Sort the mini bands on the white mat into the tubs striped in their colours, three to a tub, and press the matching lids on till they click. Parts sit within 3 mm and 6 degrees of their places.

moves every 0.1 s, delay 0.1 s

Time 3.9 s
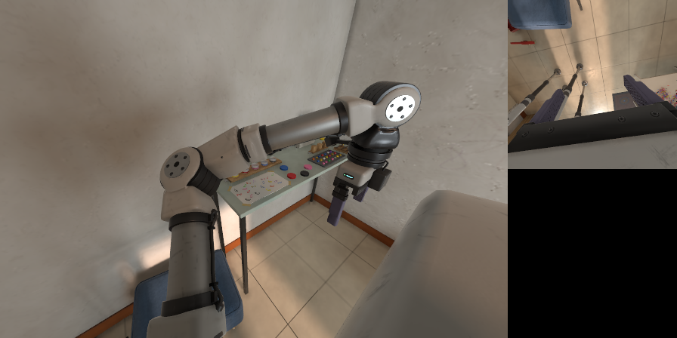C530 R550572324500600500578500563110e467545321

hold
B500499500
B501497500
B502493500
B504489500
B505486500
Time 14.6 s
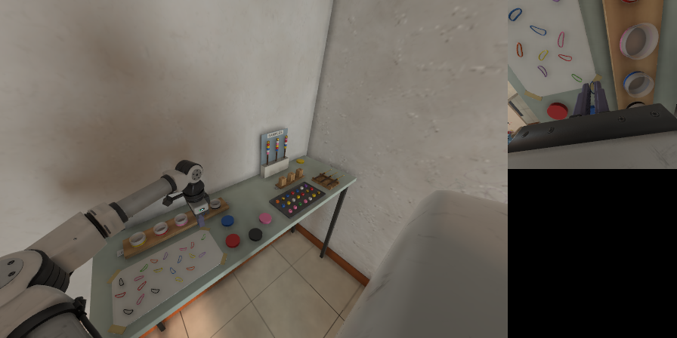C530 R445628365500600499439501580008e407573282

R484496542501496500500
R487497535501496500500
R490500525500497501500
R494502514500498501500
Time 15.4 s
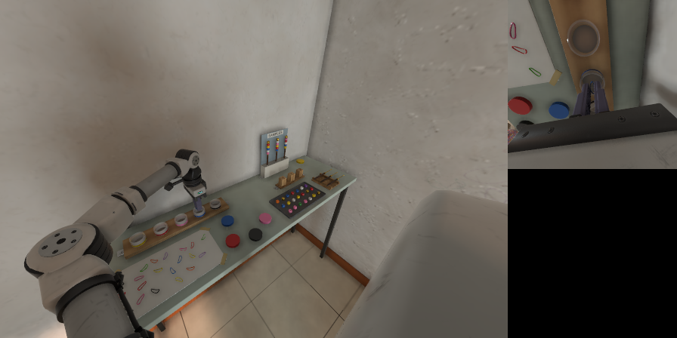C530 R437628383500600499434501575008e416573297

hold
R500503500
R500507500
R500514500
R500519501
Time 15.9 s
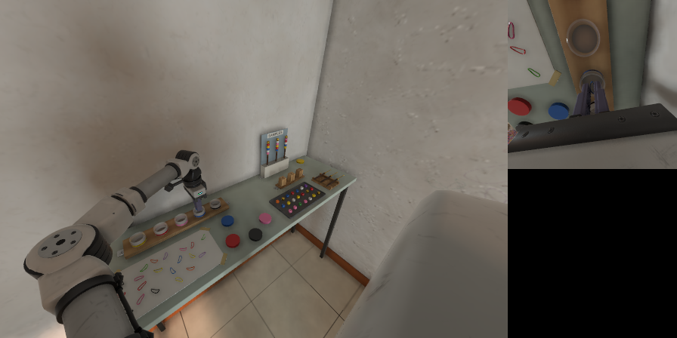C530 R437630383500600499434500575008e415574296

R500516501
R500510500
R500504500
hold
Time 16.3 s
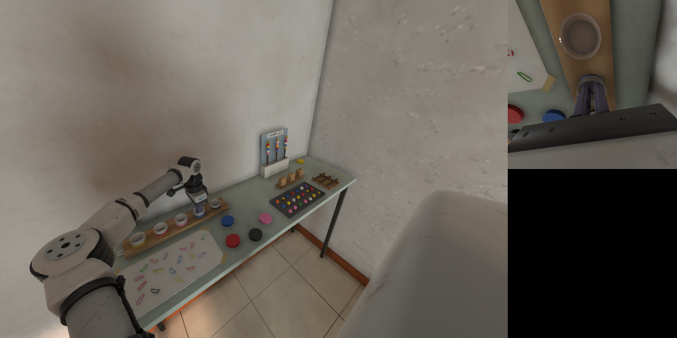C530 R438636383500600499434500575008e415577296

R500500500
hold
R500500500500500500504
R500500500
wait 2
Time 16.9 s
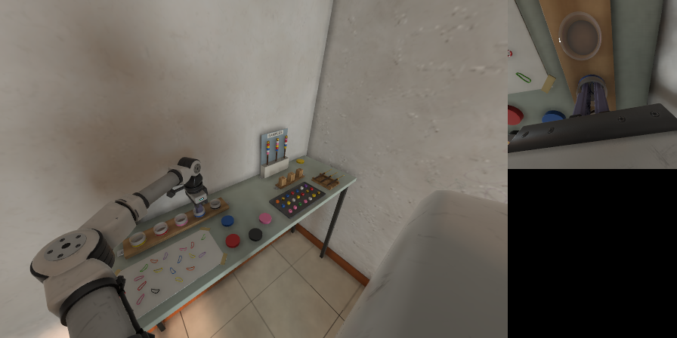C530 R438636383500600499434500575008e415577297

hold
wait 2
R500495500
R500490500
R500480500
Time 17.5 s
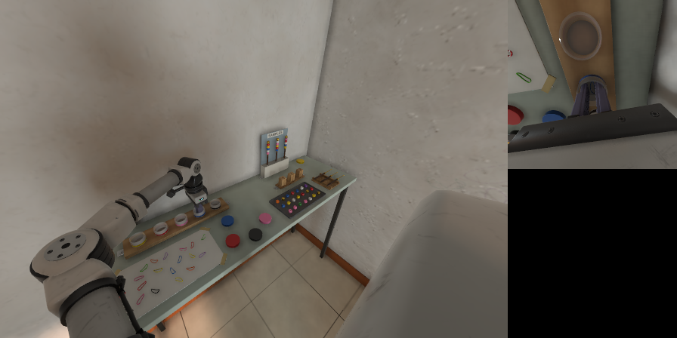C530 R438636383500600499434500575012e415577296

R500475497500499500500
R499479481500492500500
R498489462500483500506
R496500450500476500500
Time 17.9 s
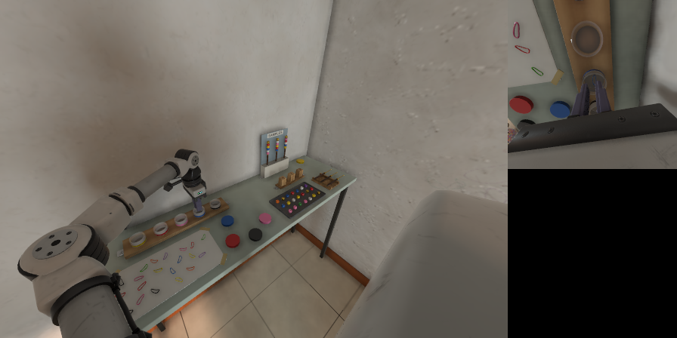C530 R437627380500600499431500572012e414572294

R496506445500471500500
R497510443500468499500
R497512444500467499500
R497513445499469499500
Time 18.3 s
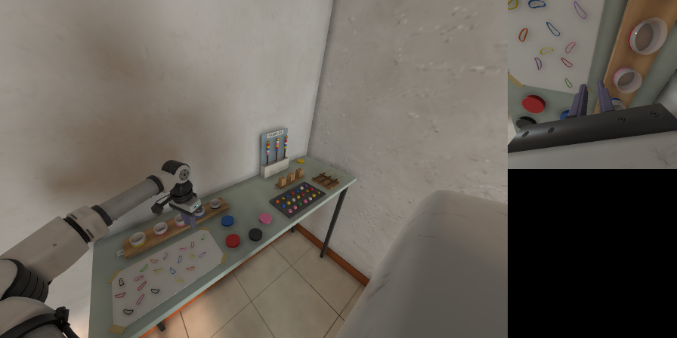C530 R436628358500600500408499540018e403570274

R497512449499473500500
R497511458499479500500e492503463
R498510469499485499500
R499508483499491499500
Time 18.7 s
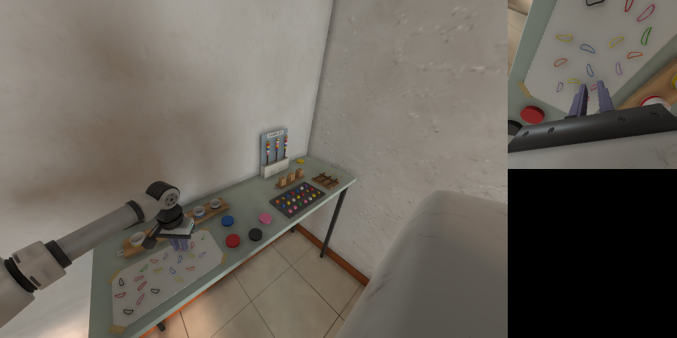C530 R435633337499600500400499501018e398570255

R500505495
R500503500
hold
hold
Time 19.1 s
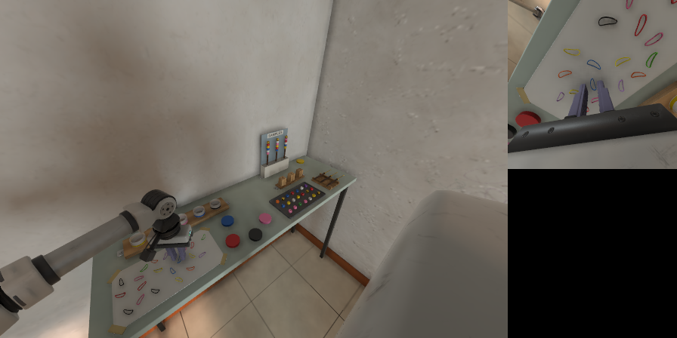C530 R435635333500600499400500493018e397572251

hold
R500504500501499500500
R500509500
R500508500500499500500
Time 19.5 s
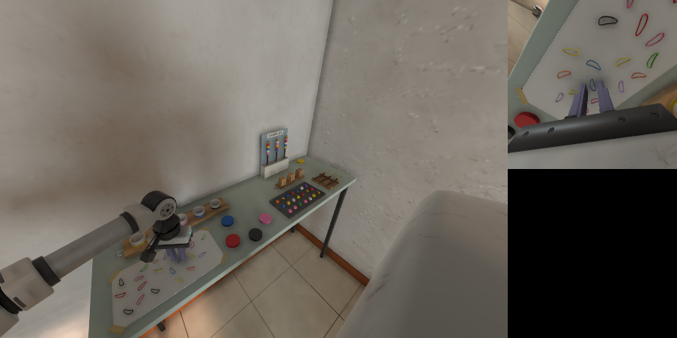C530 R435637333500600500400500493018e397572251

hold
hold
R500500500500500500488
hold
R500501500
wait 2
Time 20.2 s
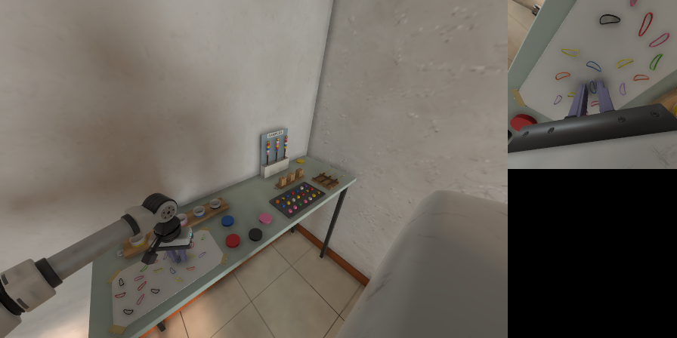C530 R435638333500600500400500492018e397573251

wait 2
R500500500500500500497
R500500500500500500497
R500500500500500500497
R500500500500500500497
R500499500500500500497
R500494500500500500497
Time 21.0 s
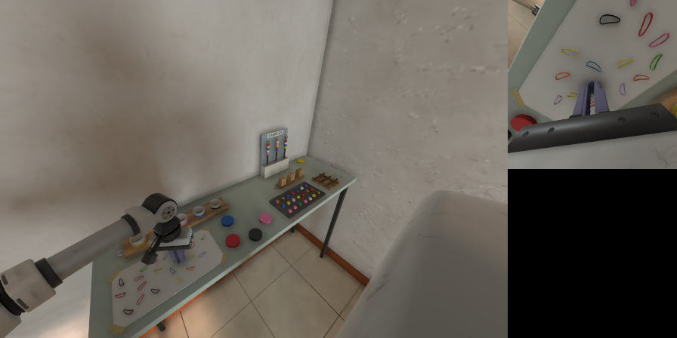C530 R435638333500600500400500492009e397573251

R500488503500500500497
R501486518500499500497
R502487536500497500497
R504488549500497500500
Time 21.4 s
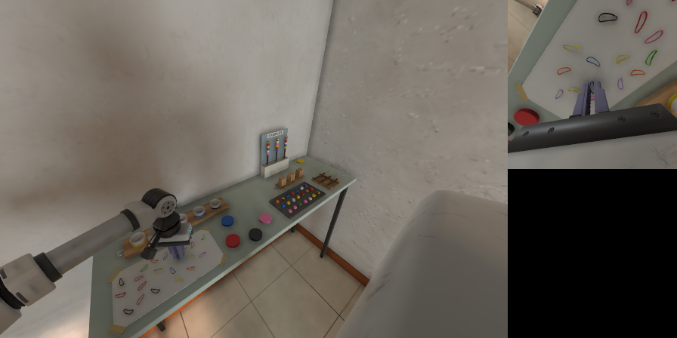C530 R435634336500600500400500491009e398571254

R504489554500497500500
R504490555500497500500
R503492555500497501500
R503493555501496501500
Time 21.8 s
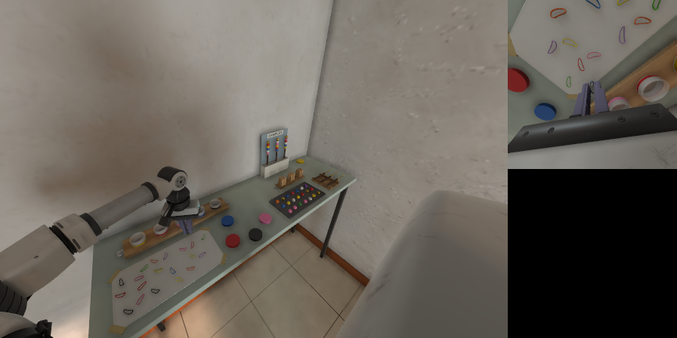C530 R436629358501600499401500487009e403569274

R504494552501496500500
R503497542501497500500
R502500531500498501500
R500505517
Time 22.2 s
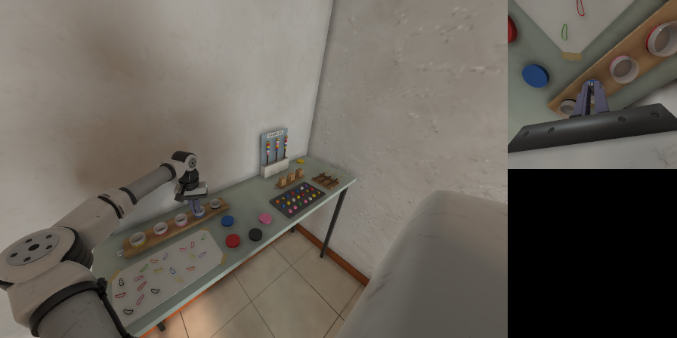C530 R437627379500600499402500482009e413569292

R500509506501499500500
R499515501
R499518500
R500515500
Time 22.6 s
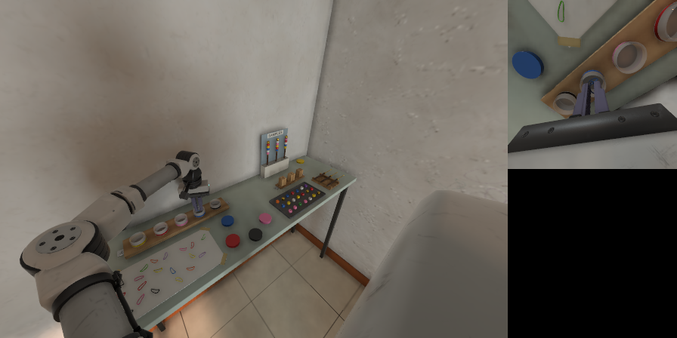C530 R438631383500600500402500480009e416571296

R500509500
hold
hold
hold
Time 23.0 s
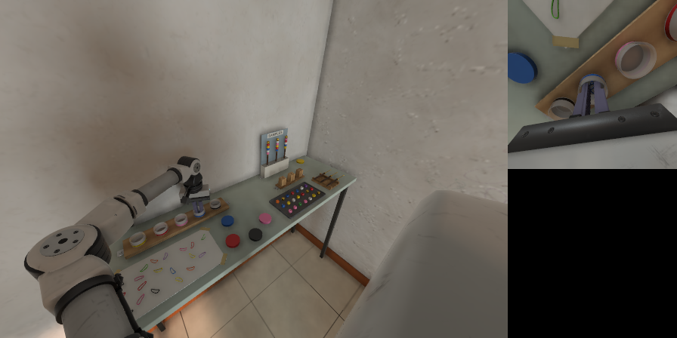C530 R437635383500600500402500480009e415573296

R500500500500500500504
hold
hold
hold
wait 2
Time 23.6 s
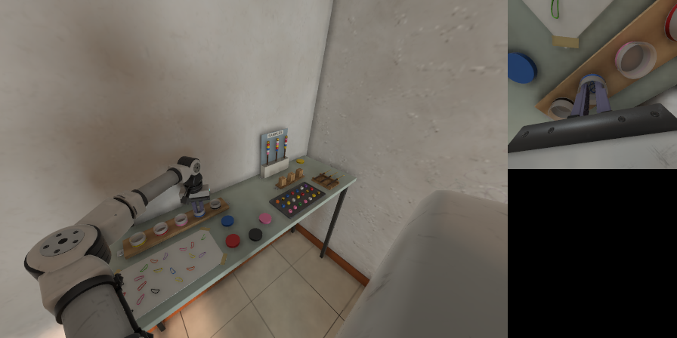C530 R437635383500600500402500480013e415573296

hold
R500496500
R500491499
R500482499
R500477497500499500500
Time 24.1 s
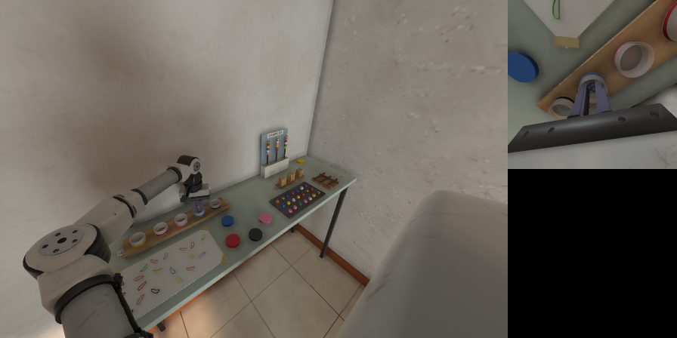C530 R437633383500600500402500480013e415573296

R498482482500493500500
R496491465500486500506
R495499453500482500500e476497461
R496504448499481500500
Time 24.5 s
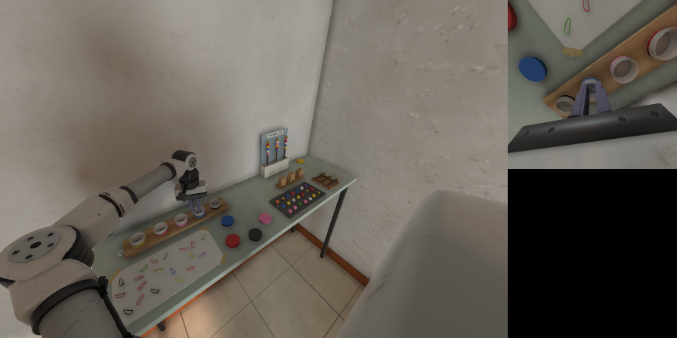C530 R437626376500600500404500470013e411568289

R496508446499481499500
R495509446500481499500
R495510446500482500500
R495511447499482500500
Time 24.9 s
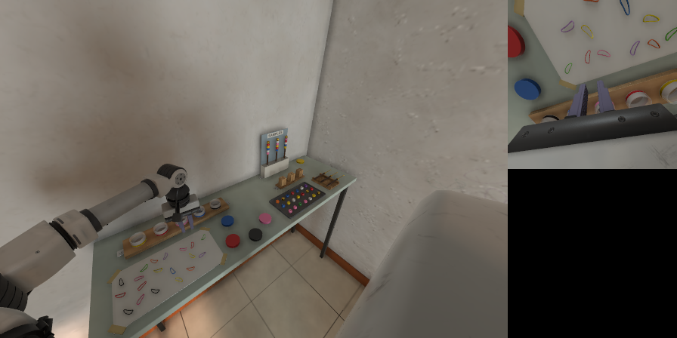C530 R435629353500600500416500445019e402567270

R496510448499481499500
R496509451499481499500
R497507460500483500500
R497507471499486500500
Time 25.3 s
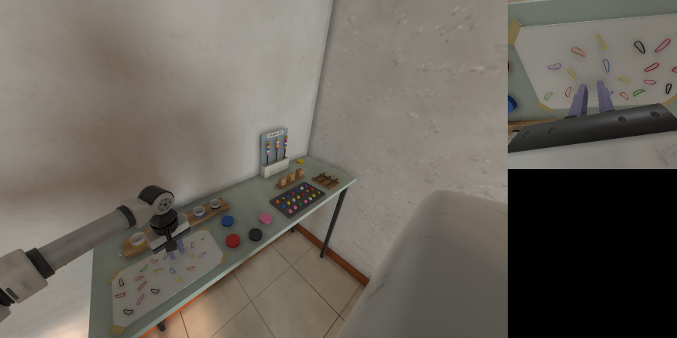C530 R433633332500600500434500425019e398566249

R498506484499492499500
R499505495
R500503500500500500500
R500501500
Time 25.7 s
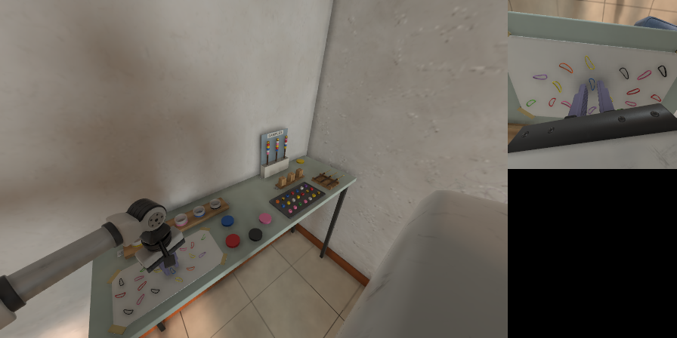C530 R433635324501600500445500417019e398567241

hold
hold
R500505500
R500509500500499500500
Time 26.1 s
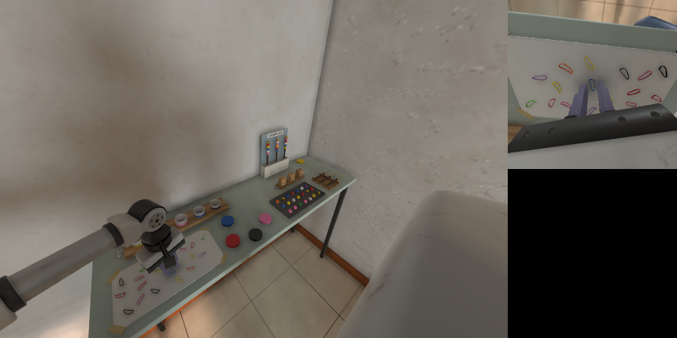C530 R433635324500600500444500417019e398567241

R500507500
R500503501
hold
R500501500500500500488
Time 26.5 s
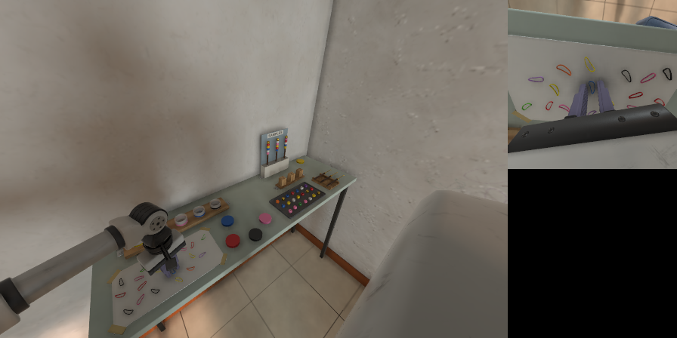C530 R433638324500600500445500416019e398568242

hold
hold
hold
hold
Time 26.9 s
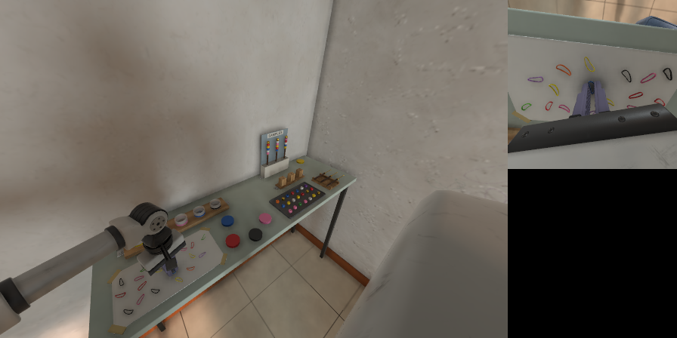C530 R433638324500600500445500416009e398568242

hold
R501501500500500500497
R501501500500500500497
R501501500500500500497
R500501500500500500497
R500501500500500500497
R500497500500500500497
R500490500
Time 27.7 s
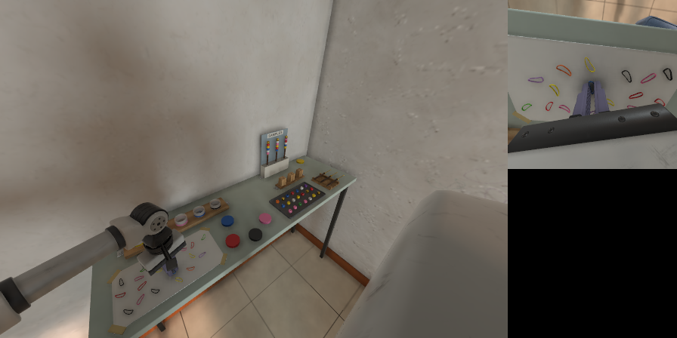C530 R433638324500600500445500416009e398568242

R500487505500505500500
R501489513500513500500
R502493520500521500500
R502495523500528500500
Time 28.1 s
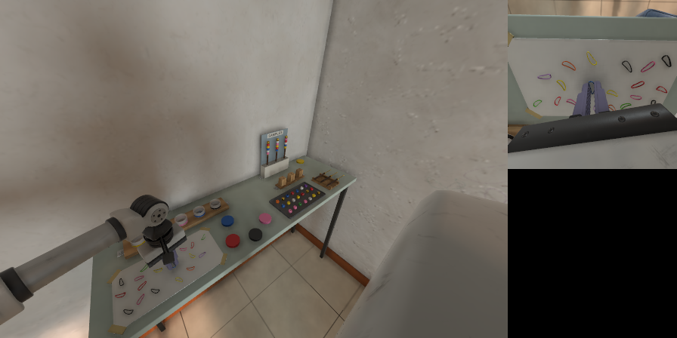C530 R433634327500600500435500424009e398566244

R503497524500533500500
R503498525500536500500e501510525
R502498526500537500500
R502498525500537500500
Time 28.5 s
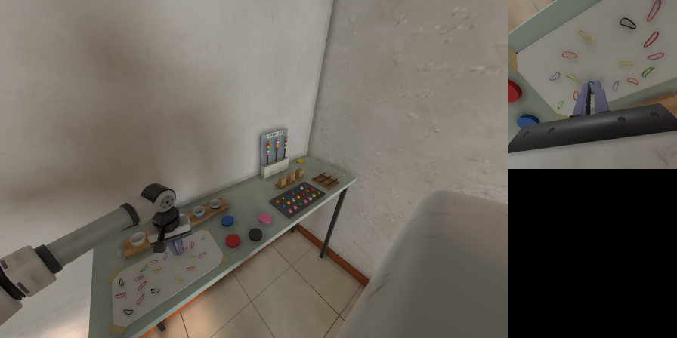C530 R434632337500600499407500464009e398569254

R502498525500537500500
R502498525500537500500
R502498525501537500500
R503498525501537500500
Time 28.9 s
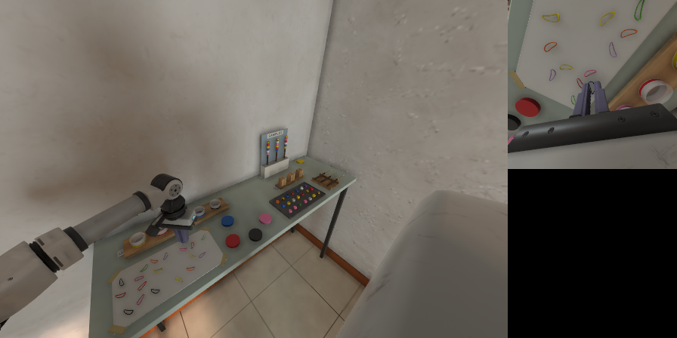C530 R434632348500600499401500517009e400571264

R503497524500537500500
R502496524500537500500
R502496525500537500500
R502496525501537500500
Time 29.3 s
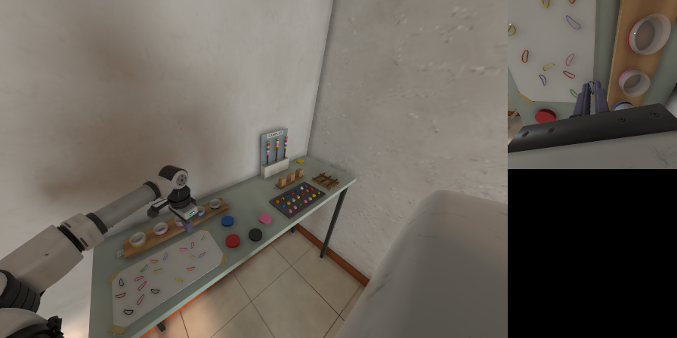C530 R435630359500600499424501565009e403572274

R503496525501537500500
R502495525500537501500
R502495525500538501500
R502495524500538500500
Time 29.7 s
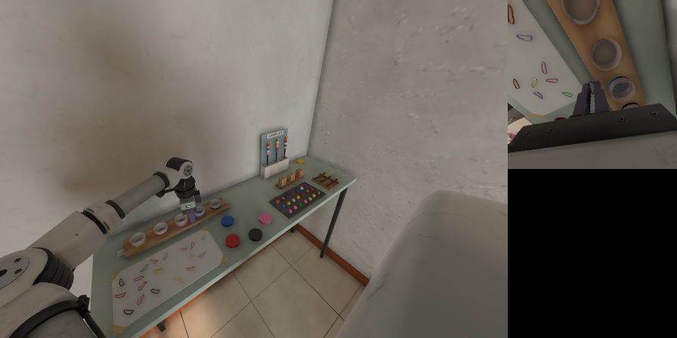C530 R436628369500600499469501595009e407573283

R503496524501535500500
R503497524501530500500
R502499521500525500500
R501501516500519500500
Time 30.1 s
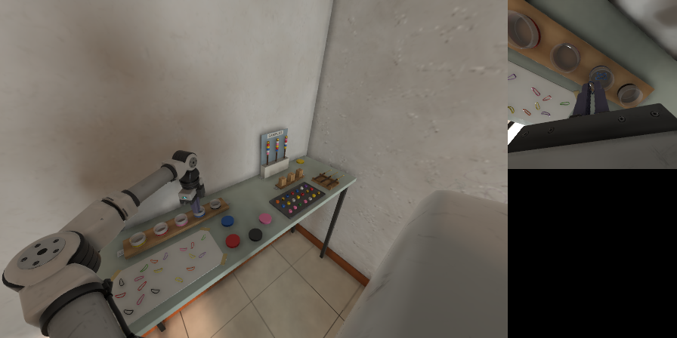C530 R437627379500600500517500599009e412573292

R501504510500513500500
R500507505
R499511501
R500516500
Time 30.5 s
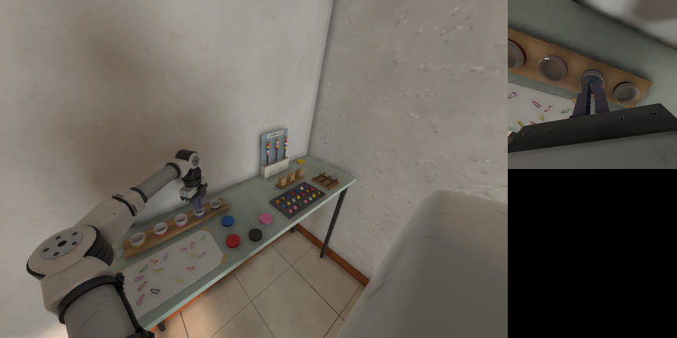C530 R437629383500600499532501595009e415575297

R500515500
R500511500
R500505500
hold
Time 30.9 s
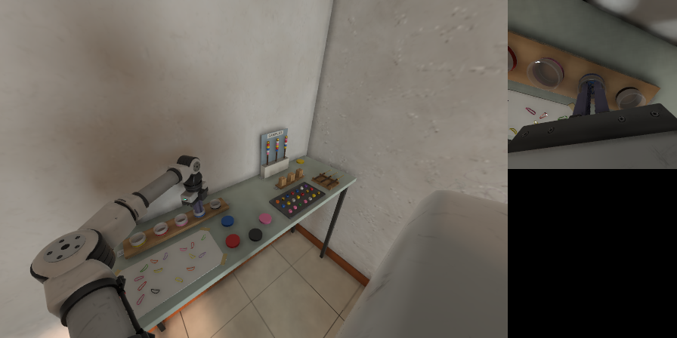C530 R438635383500600499532501595009e415577296

R500500500
hold
hold
R500500499
R500500499500500500504
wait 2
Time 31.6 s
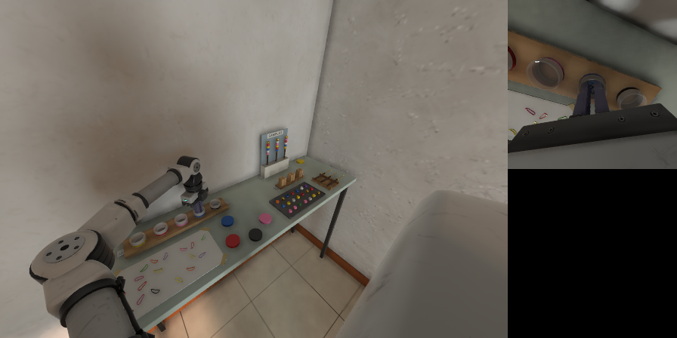C530 R438635383500600499532501595009e415578296

hold
hold
hold
R500497500
R500492500
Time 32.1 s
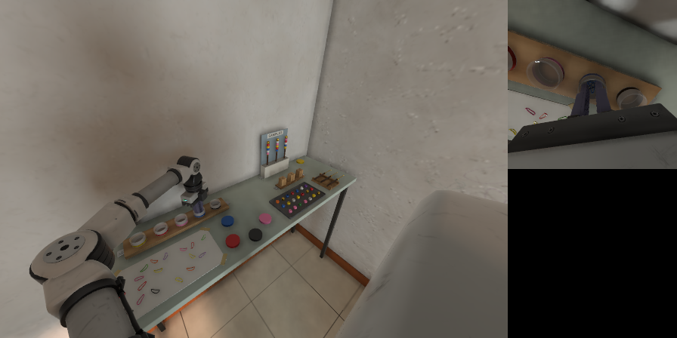C530 R438635383500600499532501595013e415578296

R500484500
R500479497500499500500
R498483484500495500500
R497493470500490500506
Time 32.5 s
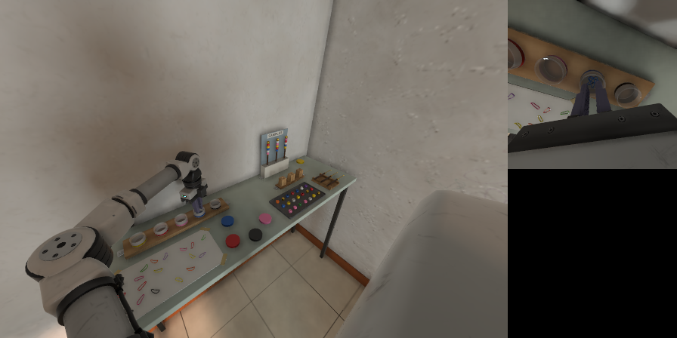C530 R438629382500600499532501595013e415575296

R496501460500487500500e478502466
R496506456500487500500
R496509455500487500500
R496511455499487500500
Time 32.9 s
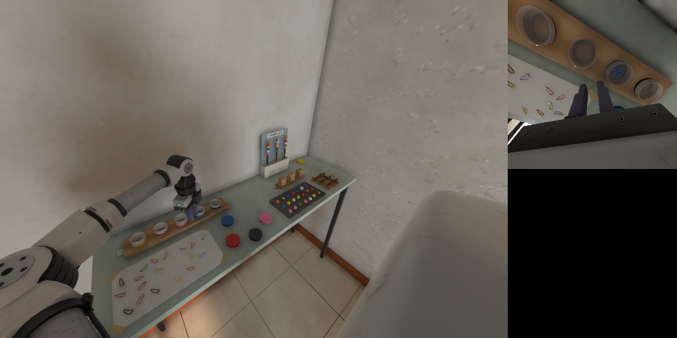C530 R436628367500600500515500599019e407574283

R496512456499487499500
R496512459499487499500
R497510466500488500500
R498509476500490500500
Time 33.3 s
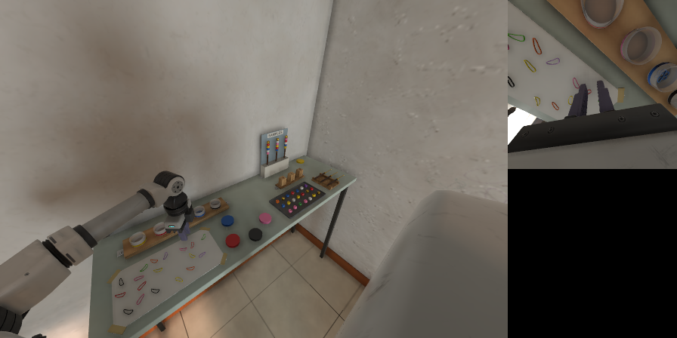C530 R435632349500600500496500600019e400575266

R499507487499494500500
R499505496
hold
R500501500
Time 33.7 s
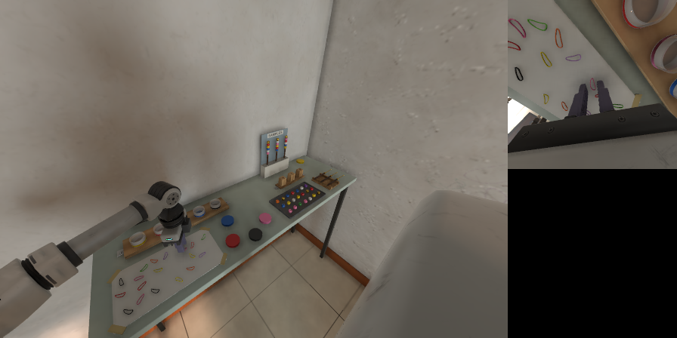C530 R434635342500600499486501599019e398576260

hold
hold
R500505500
R500509500
R500507500
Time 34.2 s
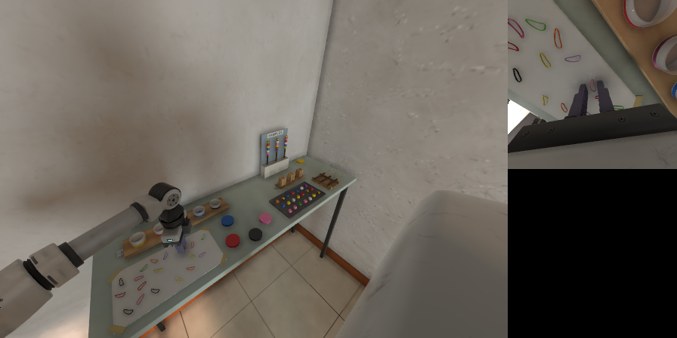C530 R434637342500600499487501599019e398577260

R500503500
hold
R500500501501500500488
R500501501
hold
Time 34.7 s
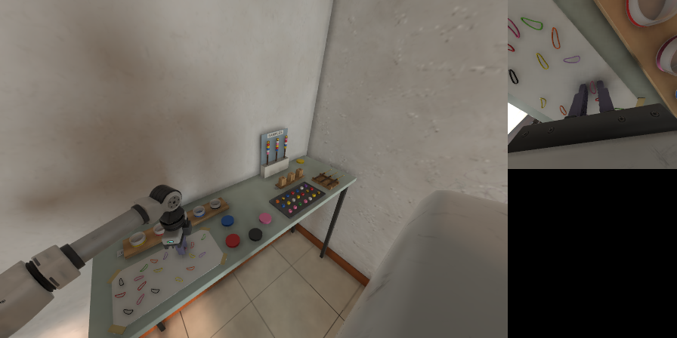C530 R434638342500600500487500599019e398578260

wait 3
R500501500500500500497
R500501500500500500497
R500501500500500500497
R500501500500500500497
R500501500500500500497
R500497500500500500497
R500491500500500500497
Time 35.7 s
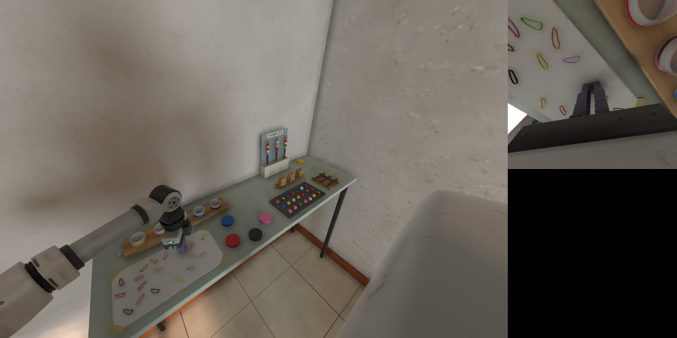C530 R434638342500600500487500599009e398578260

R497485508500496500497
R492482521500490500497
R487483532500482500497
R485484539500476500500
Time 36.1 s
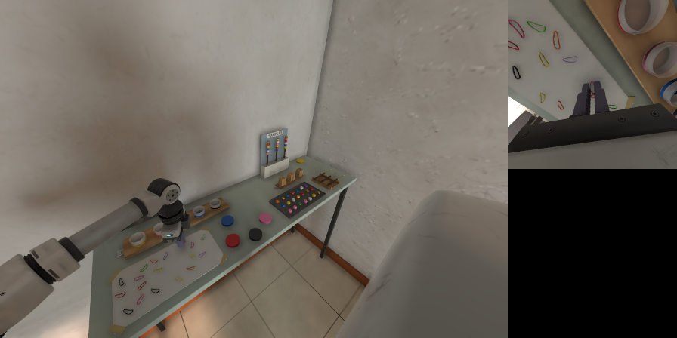C530 R432633346500600500480500598009e399575263

R484487541500475500500
R484490541500476500500
R486495536500479500500
R489499529501484501500
